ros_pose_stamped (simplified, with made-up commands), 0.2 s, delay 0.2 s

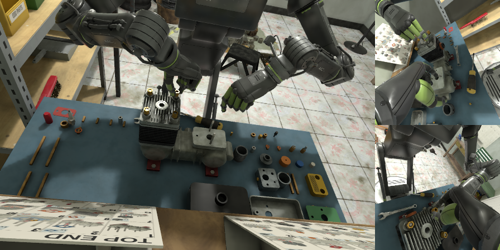R 396 -110 233, -1 3 -100, -60 80 3, 1, tips 16 36 124, 16 59 125, 6 45 63, -10 43 56, -22 41 51. L 371 73 182, 0 0 -100, -31 95 0, 39, tips 15 -10 124, 15 -84 125, 7 -43 74, -10 -40 66, -21 -39 60. Base. Camera 892 -154 662, -66 13 -74, -1 98 18
right_pose: {position: {x: 0.3958, y: -0.1102, z: 0.2331}, orientation: {x: 0.314, y: -0.949, z: -0.014, w: 0.001}}
right_gripper: {position: 0.0007}
right_thumb: {thumb_x: 0.0158, thumb_y: 0.0364, thumb_z: 0.1242}
right_index: {index_x: 0.0163, index_y: 0.0590, index_z: 0.1254}
right_middle: {middle_x: 0.0061, middle_y: 0.0451, middle_z: 0.0630}
right_ring: {ring_x: -0.0099, ring_y: 0.0432, ring_z: 0.0557}
right_little: {little_x: -0.0218, little_y: 0.0412, little_z: 0.0513}
left_pose: {position: {x: 0.3705, y: 0.0733, z: 0.1818}, orientation: {x: 0.158, y: -0.987, z: -0.001, w: 0.002}}
left_gripper: {position: 0.0392}
left_thumb: {thumb_x: 0.0148, thumb_y: -0.0096, thumb_z: 0.1241}
left_index: {index_x: 0.0151, index_y: -0.0843, index_z: 0.1252}
left_middle: {middle_x: 0.0066, middle_y: -0.0434, middle_z: 0.0744}
left_ring: {ring_x: -0.0098, ring_y: -0.0402, ring_z: 0.0660}
left_little: {little_x: -0.0213, little_y: -0.0393, little_z: 0.0597}
base: {forward: 0.0000, left: 0.0000, turn_left: 0.000}

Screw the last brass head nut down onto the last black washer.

right_pose: {position: {x: 0.3957, y: -0.1099, z: 0.2257}, orientation: {x: 0.314, y: -0.949, z: -0.016, w: 0.000}}
right_gripper: {position: 0.0001}
right_thumb: {thumb_x: 0.0178, thumb_y: 0.0497, thumb_z: 0.1199}
right_index: {index_x: 0.0185, index_y: 0.0458, index_z: 0.1207}
right_middle: {middle_x: 0.0061, middle_y: 0.0452, middle_z: 0.0631}
right_ring: {ring_x: -0.0101, ring_y: 0.0430, ring_z: 0.0556}
right_little: {little_x: -0.0214, little_y: 0.0413, little_z: 0.0514}
left_pose: {position: {x: 0.3705, y: 0.0731, z: 0.1818}, orientation: {x: 0.158, y: -0.987, z: 0.000, w: 0.002}}
left_thumb: {thumb_x: 0.0148, thumb_y: -0.0088, thumb_z: 0.1248}
left_index: {index_x: 0.0152, index_y: -0.0845, index_z: 0.1252}
left_middle: {middle_x: 0.0066, middle_y: -0.0433, middle_z: 0.0736}
left_ring: {ring_x: -0.0099, ring_y: -0.0401, ring_z: 0.0652}
left_little: {little_x: -0.0211, little_y: -0.0393, little_z: 0.0598}
